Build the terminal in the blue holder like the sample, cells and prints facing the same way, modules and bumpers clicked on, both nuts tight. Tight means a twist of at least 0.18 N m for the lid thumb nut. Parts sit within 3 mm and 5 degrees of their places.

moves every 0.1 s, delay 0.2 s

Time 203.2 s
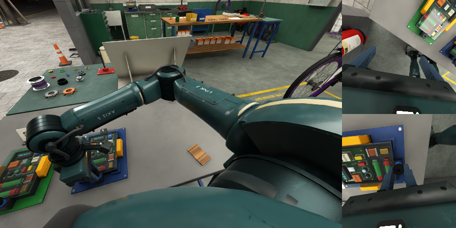C544 R440609290501600500540500409025e502550333 L359565248500600500581500558110e386507178 E463544

R500501501500558500500
R500501501500560500500
R500501500500561500500
R500502500500561500500
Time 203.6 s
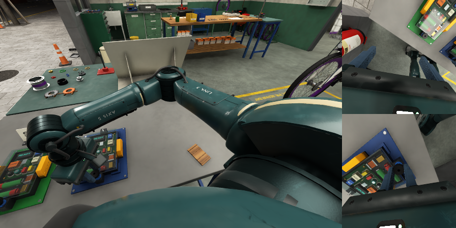C544 R440609290501600500485500401025e502551333 L359565248500600500581500558110e386507178 E463544

R500502500500560500500
R500502500500560499500
R500502500501561499500
R500502500501561499500
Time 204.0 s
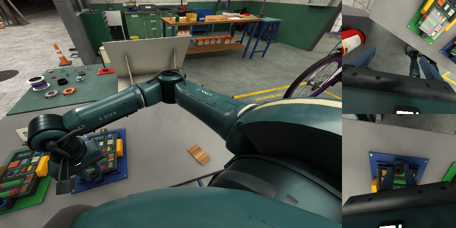C544 R440609291501600500413501450025e502553333 L359565248500600500581500558110e386507178 E463544

R500502500501560499500
R500502500500560500500e501511498
R500502500500560500500
R500502500501561499500
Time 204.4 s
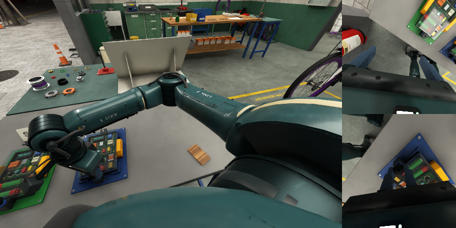C544 R440609291501600500407501536025e503556333 L359565248500600500581500558110e386507178 E463544

R500502500501560499500
R500502500501560500500
R500502500501560500500
R500502501501561500500e501513496
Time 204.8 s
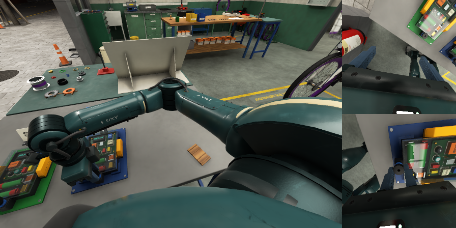C544 R441609290501600500469500595025e503560332 L359565248500600500581500558110e386507178 E463544

R500502501501561500500
R499502501501561499500e500505498
R499502501501560499500e498499499
R500502501501560499500
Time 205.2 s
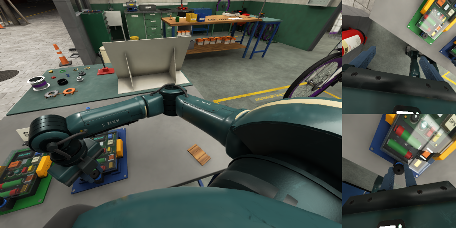C544 R441610290501600500555500584025e503565331 L359565248500600500581500558110e386507178 E463544

R500502501501561499500e500500500
R500502501501561499500e499498500
R500502502501560499500
R500503502501556498500
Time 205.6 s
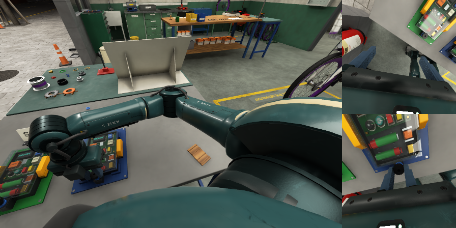C544 R440610290500600499600500510025e503565331 L359565248500600500581500558110e386507178 E463544

R500503502501536498500
R501502501500514499500
hold
hold
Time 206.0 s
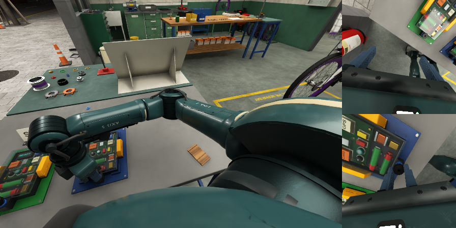C544 R440610290500600500580500440025e503567330 L359565248500600500581500558110e386507178 E463544

R501502501500499499510
R501502501500499499508
R500501501
hold
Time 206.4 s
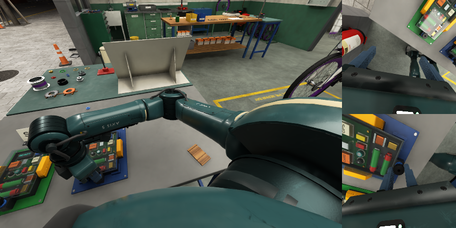C544 R440610290501600500579499438031e503567330 L359565248500600500581500558110e386507178 E463544

R500500500500496500500
R500500500500476500500
R499499499500453500500
R499499499500442500500
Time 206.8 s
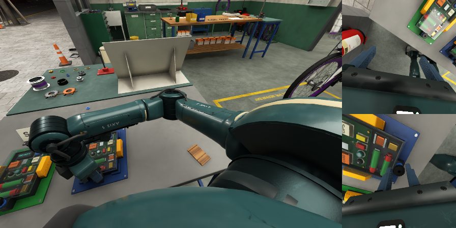C544 R440610290501600500580499440033e503567330 L359565248500600500581500558110e386507178 E463544

R500499500499441500500
R500500500499440500500
R500500500499440500500
R500500500499440500500
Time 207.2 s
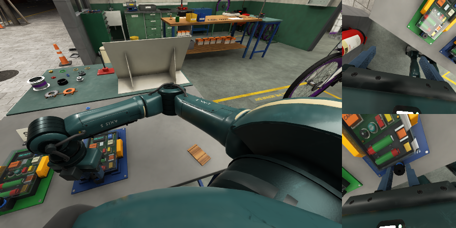C544 R440610290501600500599499512033e503563331 L359565248500600500581500558110e386507178 E463544

R500499500499440501500
R500499500500440501500
R500500500500440500500
R500500500500441500500
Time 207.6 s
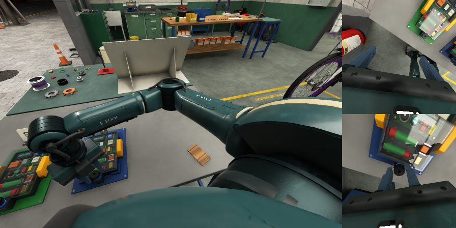C544 R440610290501600500553499585033e503558332 L359565248500600500581500558110e386507178 E463544

R499500500499440500500
R500500500499440500500
R500500500499440500500
R500499500500440500500
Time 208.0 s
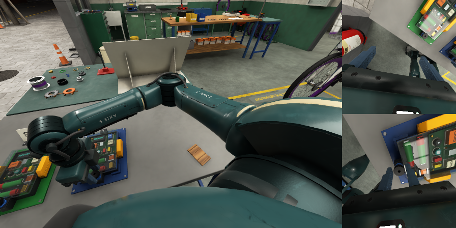C544 R440610290501600500468500595033e502555333 L359565248500600500581500558110e386507178 E463544

R500499500500440500500
R500500499499440500500
R500500500499440500500
R500500500499440500500
